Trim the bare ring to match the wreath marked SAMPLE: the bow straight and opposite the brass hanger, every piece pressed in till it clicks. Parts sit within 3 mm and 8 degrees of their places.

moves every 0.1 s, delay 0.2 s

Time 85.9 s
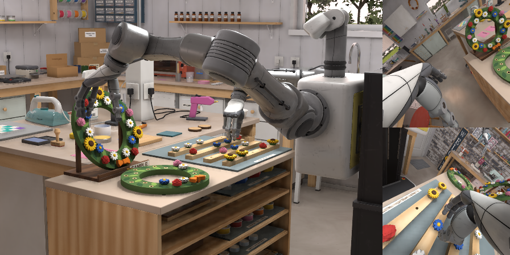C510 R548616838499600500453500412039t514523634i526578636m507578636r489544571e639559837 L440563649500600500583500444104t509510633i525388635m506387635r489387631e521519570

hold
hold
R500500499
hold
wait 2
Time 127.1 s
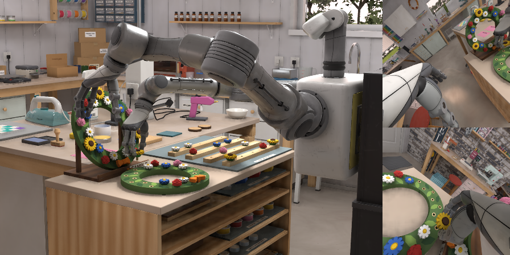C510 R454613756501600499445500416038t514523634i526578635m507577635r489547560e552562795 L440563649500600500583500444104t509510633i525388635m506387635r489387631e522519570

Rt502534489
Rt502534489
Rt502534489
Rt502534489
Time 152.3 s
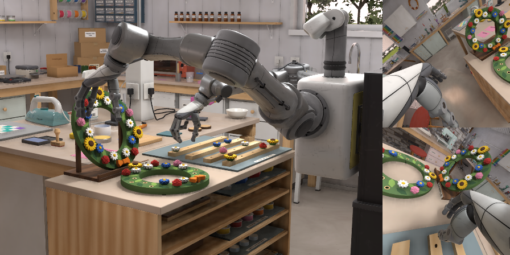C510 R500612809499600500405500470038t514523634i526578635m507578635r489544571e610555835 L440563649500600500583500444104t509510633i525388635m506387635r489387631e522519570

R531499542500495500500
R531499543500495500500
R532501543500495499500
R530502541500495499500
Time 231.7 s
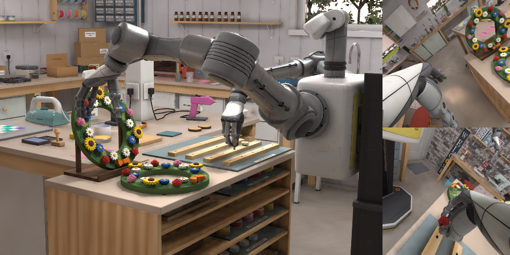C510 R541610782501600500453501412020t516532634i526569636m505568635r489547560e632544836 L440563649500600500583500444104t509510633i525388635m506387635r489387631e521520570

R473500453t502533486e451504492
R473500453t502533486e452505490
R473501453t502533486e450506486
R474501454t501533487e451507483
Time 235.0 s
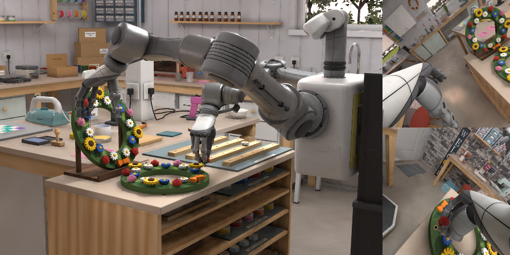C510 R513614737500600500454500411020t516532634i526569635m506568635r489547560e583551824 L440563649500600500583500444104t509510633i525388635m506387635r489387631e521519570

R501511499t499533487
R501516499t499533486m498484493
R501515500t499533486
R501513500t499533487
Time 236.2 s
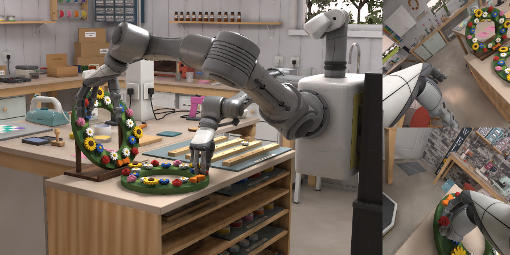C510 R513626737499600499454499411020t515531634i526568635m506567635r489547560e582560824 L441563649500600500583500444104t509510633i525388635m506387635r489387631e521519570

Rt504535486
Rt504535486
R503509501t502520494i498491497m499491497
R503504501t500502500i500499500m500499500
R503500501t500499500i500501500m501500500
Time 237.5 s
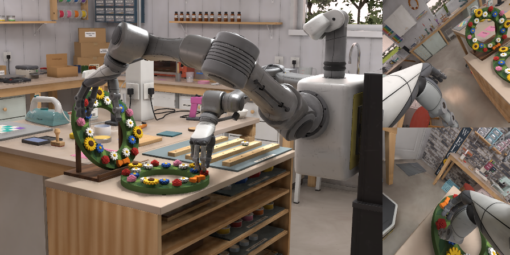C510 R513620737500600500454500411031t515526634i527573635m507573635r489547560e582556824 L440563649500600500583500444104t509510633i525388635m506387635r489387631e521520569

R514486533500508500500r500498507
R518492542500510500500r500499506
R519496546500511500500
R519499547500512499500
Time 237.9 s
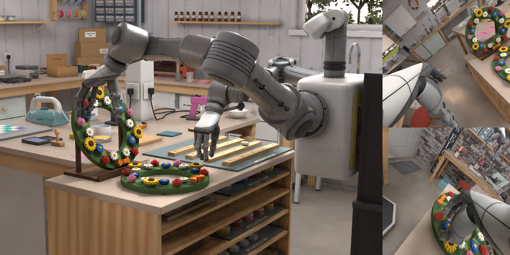C510 R517613748500600500445500417038t514523634i526578635m507578635r489544568e592550828 L440563649500600500583500444104t509510633i525388635m506387635r489387631e521519570

R519499547500512499500r500500501
R519499548501511500500
R520500548501511500500e544491506
R520500548500511499500
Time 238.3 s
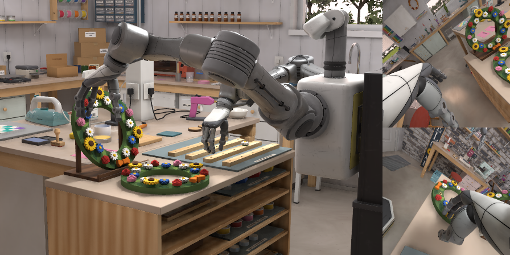C510 R525613766500600499432499426038t514523634i526578635m507578635r489544571e612548835 L440563649500600500583500444104t509510633i525388635m506387635r489387631e521519570

R520500548500511500500
R519500548501512500500
R519499548501512499500
R519499548500511499500
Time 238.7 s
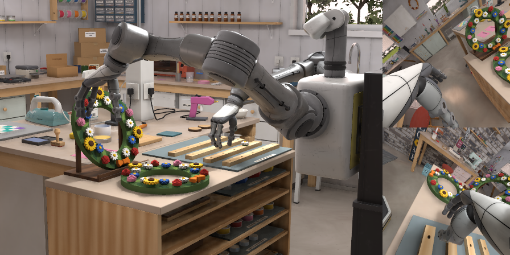C510 R534613790499600499420499441039t514523634i526578635m507578635r489544571e632545836 L440563649500600500583500444104t509510633i525388635m506387635r489387631e521519570

R520500547500511500500
R519500548501512500500e526490494
R519499548501512500500e523491494
R519499547501511500500
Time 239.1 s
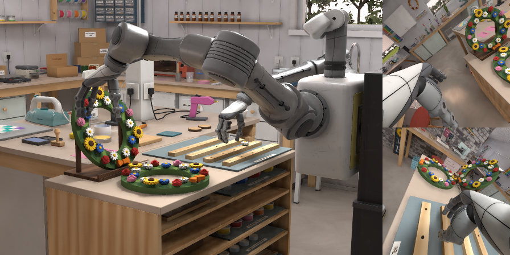C510 R543613811499600499410499456039t514523634i526578635m507578635r489544571e648542835 L440563649500600500583500444104t509510633i525388635m506387635r489387631e521519570

R520500548500511499500
R519500548500512499500
R519500547501512500500
R519501545501511500500
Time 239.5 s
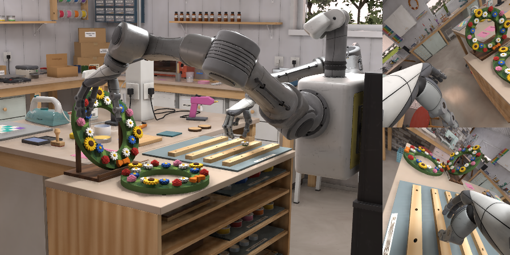C510 R550613829500600500405500470039t514523634i526578635m507578635r489544571e658539832 L440563649500600500583500444104t509510633i525388635m506387635r489387631e521519570

R517504541501510500500
R514506533500508500500
R509506521500505500500
R505504511501503500500
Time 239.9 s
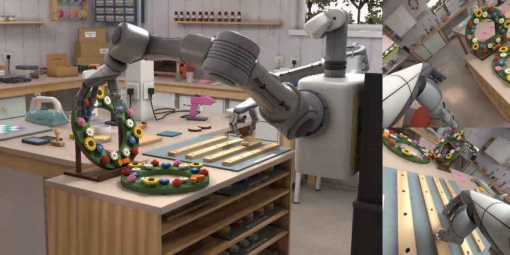C510 R558614851500600500401500488039t514523634i526578635m507578635r489544571e663539830 L440563649500600500583500444104t509510633i525388635m506387635r489387631e521519570

hold
hold
hold
hold
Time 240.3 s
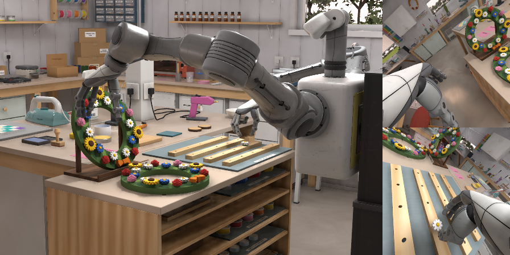C510 R560616855500600500400500491039t514523634i526578635m507578635r489544571e664539830 L440563649500600500583500444104t509510633i525388635m506387635r489387631e521519570

hold
R500499499
R500499498
hold
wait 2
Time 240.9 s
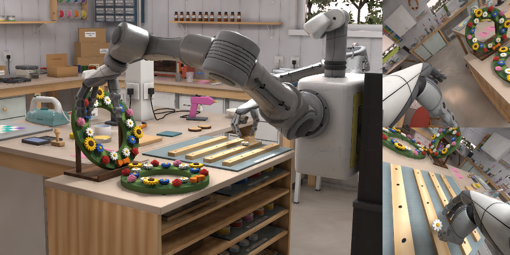C510 R560616855500600500400500491039t514523634i526578635m507578635r489544571e663539830 L440563649500600500583500444104t509510633i525388635m506387635r489387631e521519570

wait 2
R500508499
R500516498
R500519498
R500516499t500501500i500499500m500499500e493503503
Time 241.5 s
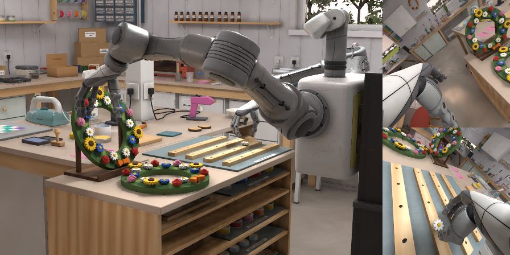C510 R560618855500600500400500491039t514523634i526578635m507578635r489544571e663540830 L440563649500600500583500444104t509510633i525388635m506387635r489387631e521519570

R501511499t501504500i500496500m500496500
R501506499i500496500
Rt501504500i500495500m500496500
Rt500503500i500496500m500496500
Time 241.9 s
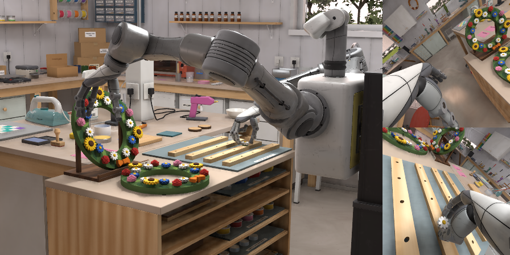C510 R560625855500600500400500491034t514526634i526575635m506576635r489544571e661541831 L440563650500600500583500444104t509510633i525388635m506387635r489387631e521519570

Rt500503500i500496500m500496500
Rt500500501i500500501m500496500
Rt500498500i500501500m500496500
Rt500507499i499496499m500498499
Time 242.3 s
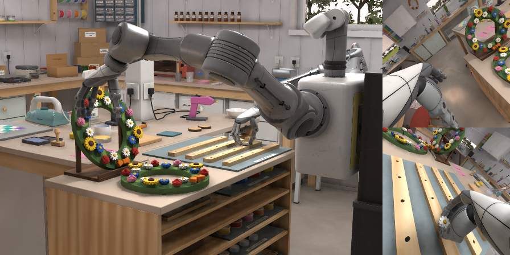C510 R560625854500600500400500491027t515528634i526571636m506571635r489544571e661542831 L440563649500600500583500444104t509510633i525388635m506387635r489387631e521519570

R501494500t502520494i499489497m500493497r500500497
R501488500t502521494i499489497m500492496
R501481499t502521494i498489497m500490496r500500497
R500476498t502522493i498487496m499489495r500500497
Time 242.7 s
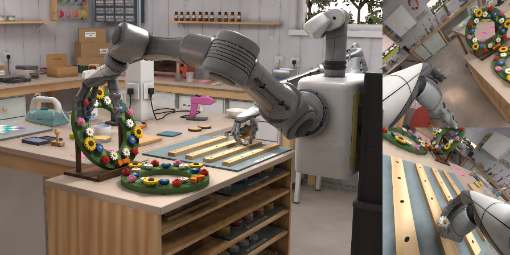C510 R560624855500600500400500491024t515530634i526570635m507570635r489544570e661541831 L440563650500600500583500444104t509510633i525388635m506387635r489387631e521519570

R496476493t502524492i498486496m499487495r500500497
R489480487t502525492r500500497
R480486477t502526491i498486495r500501497
R472489468t502527491r500501497
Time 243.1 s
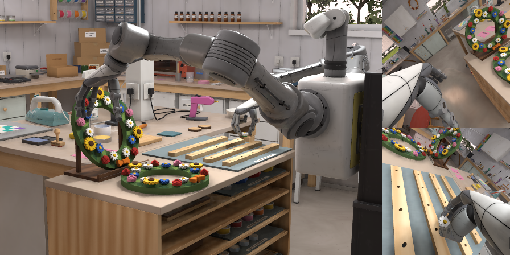C510 R558615853500600500400500491023t515530634i526569635m506569634r489544566e663539830 L440563649500600500583500444104t509510633i525388635m506387635r489387631e521519570

R469493462t502528490i498486495r500501497
R467496459500500500500t503531489i497484495m500486494
R468498459t503534487i497483494m500484493r500501498e471504507
R469499458t503533487e470507507
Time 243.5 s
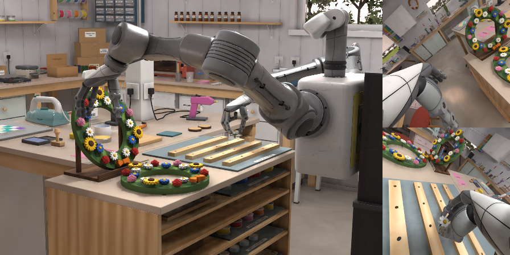C510 R546611839500600500400500492022t515530634i526569635m506569635r489545562e657540832 L440563649500600500583500444104t509510633i525388635m506387635r489387631e521519570

R471499457t503533487i497482494r500501499e469508506
R472500456t503533487e468511506
R473500455t503533487e466512505
R475500455t503533487e463512503
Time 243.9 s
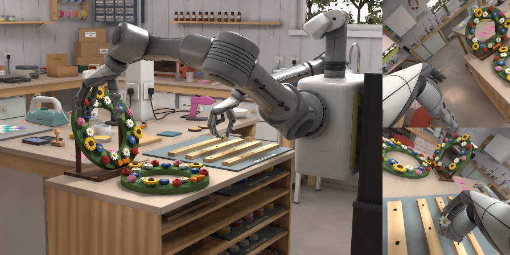C510 R533611823501600500400501492022t515530634i526569635m507569635r489546560e644542835 L440563649500600500583500444104t509510633i525388635m506387635r489387631e521519570

R477499454t503533487e462511501
R479499453t503533487e463510500
R482499451t503533487
R483499450t503533487
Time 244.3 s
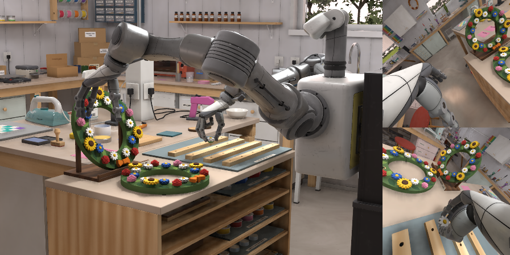C510 R520611801501600500400501492022t515531634i526569635m507569635r489546560e629547837 L440563649500600500583500444104t509510633i525388635m506387635r489387631e521519570

R486500450t503533487
R488500450t503533487
R490499450t503533487
R491499449t503533487e457508486
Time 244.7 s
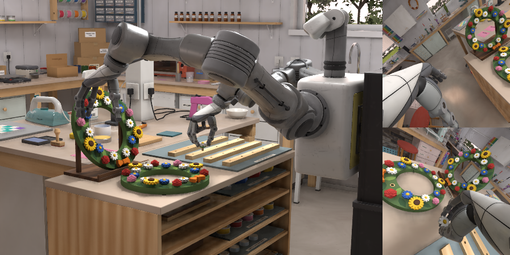C510 R512611779500600500400500492022t515531634i526569635m507569635r489546560e611552835 L440563649500600500583500444104t509510633i525388635m506387635r489387631e521519570

R493499448t503533487e457505484
R495500448t503533487
R496500449t503533487
R496501449t503533487m499485493
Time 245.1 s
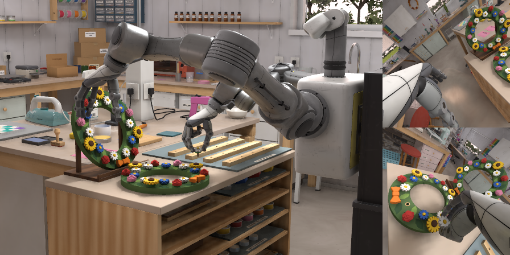C510 R508611756500600500400500492022t515530634i526569635m507569635r489546560e592555829 L440563649500600500583500445104t509510633i525388635m506387635r489387631e521519570

R498505452499499501500t503533487
R499507459t503533487e467509475
R500507473t502533487
R501506485500500500500t502533487
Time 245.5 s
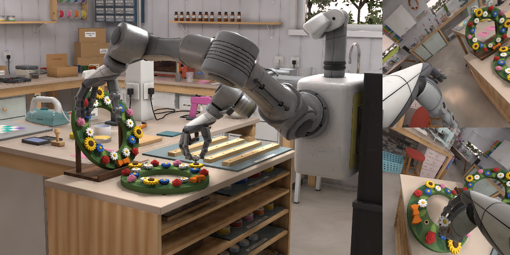C510 R506613735500600500400500491022t515531634i526569635m506569635r489546560e574560818 L440563649500600500583500444104t509510633i525388635m506387635r489387631e521519570

R501503494t502533487
R501501499t502533487
Rt502533487
Rt502533487i497481493
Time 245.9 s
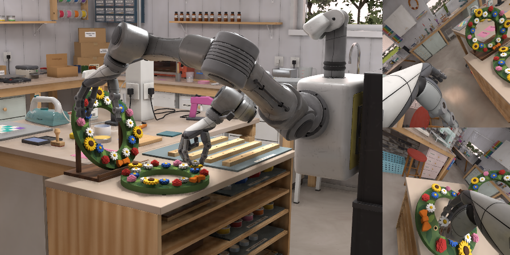C510 R505615728500600500400500491022t515531634i526569635m506569635r489546560e568562813 L440563649500600500583500444104t509510633i525388635m506387635r489387631e521519570

Rt502533487
Rt502533487m500485494
R502499501t502533487
R502499502t502533487
Rt502533487
Rt502533487
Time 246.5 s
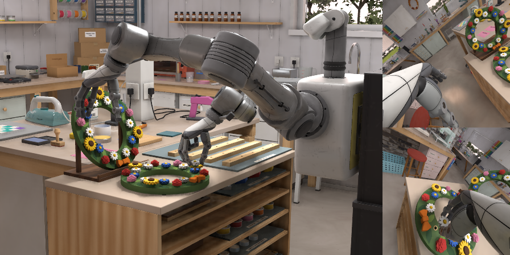C510 R505615729500600500400500491022t515531634i526569635m507569635r489546560e568562813 L440563649500600500583500444104t509510633i525388635m506387635r489387631e521519570

Rt502533487
Rt502533487
Rt502533487
Rt502533487
Rt502533487
Rt502533487
Rt502533487
Rt502533487
Rt502533487
R502503500t502533487
R502510500t502533487
R502514500t502533487
R501514500t502533487
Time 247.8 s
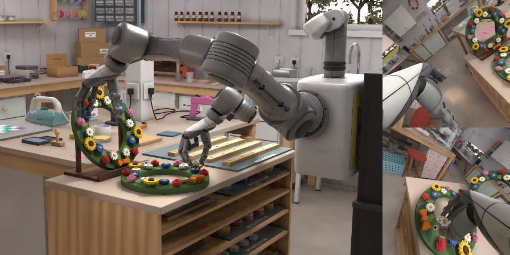C510 R505615729500600500400500491022t515531634i526569635m507569635r489546560e568562813 L440563649500600500583500444104t509510633i525388635m506387635r489387631e521519570

R501513500t502533487
R502511500t502533487
R502510500t502533487
R502512500t502533487
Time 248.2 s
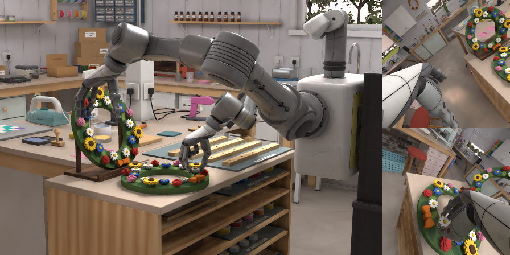C510 R505622729500600500400500491022t515531634i526569635m507569635r489546560e568567813 L440563649500600500583500444104t509510633i525388635m506387635r489387631e521519570

R501512500t502533487
R502511500t502533487
R502512500t502533487
R502511500t504533487i497483494m499485493
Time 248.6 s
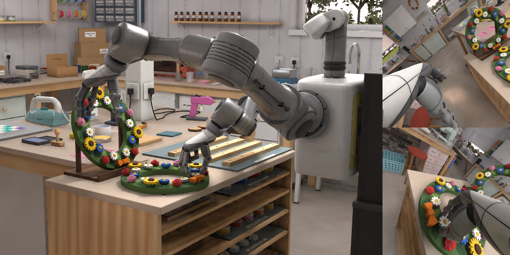C510 R505626729499600500400499491022t515530634i526569635m507569635r489546560e569571813 L440563649500600500583500444104t509510633i525388635m506387635r489387631e521519570

Rt504533486
Rt504533487
Rt504533487m500485494
R502508501t501518495i498491497m500492497
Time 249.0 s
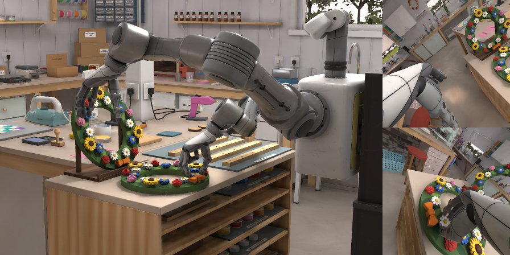C510 R505626729499600500400499491022t515531633i527569635m506568634r489546560e569572813 L440563649500600500583500444104t509510633i525388635m506387635r489387631e521520570

R502502501t500500501i500500501m500500501e499497499
R502499500t500499500i500501500m500501500
R502499500
R502496500t500500499i500500499
R502493500i500501500m500501500
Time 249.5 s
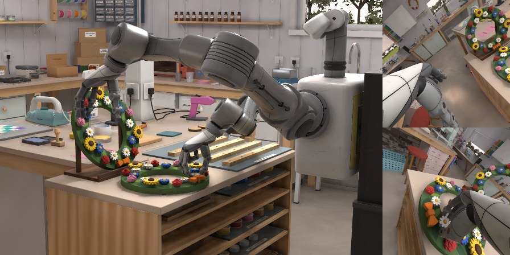C510 R505626729500600500400500491025t515529634i527570636m506570635r489546560e568570813 L440563649500600500583500444104t509510633i525388635m506387635r489387631e521519570

R502487500t499497500i500504500m500504500
R502480500
R502475502t499496500i500505500m500504500r500499502
R503473504t499494500i499507500m500507500r500499506
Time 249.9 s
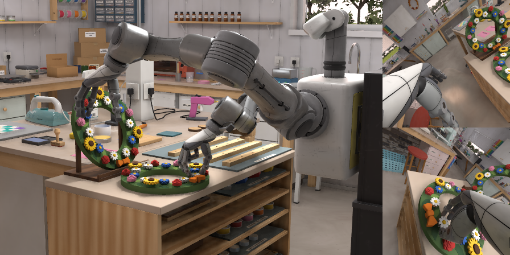C510 R505623729500600500400500491029t515527633i527572635m506572634r489546560e568568813 L440563649500600500583500444104t509510633i525388635m506387635r489387631e521519570

R508469511t499497501i499504500m501505501r500498508
R514465520t499495501i499505500m501506501r500498507e519468515
R515471520t499493500i500507500m501507500r500499505e521464516
R509485511t499491500i500509500m500510500e512459505
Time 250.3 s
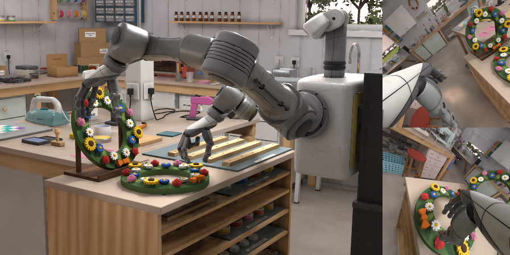C510 R507612731500600500400500491042t514521634i526580635m506580635r489545566e570560815 L440563649500600500583500444104t509510633i525388635m506387635r489387631e521519570

Rt499491500i500510500m500510500e504455496
Rt499494500e501454491
Re501456489
Re501458486
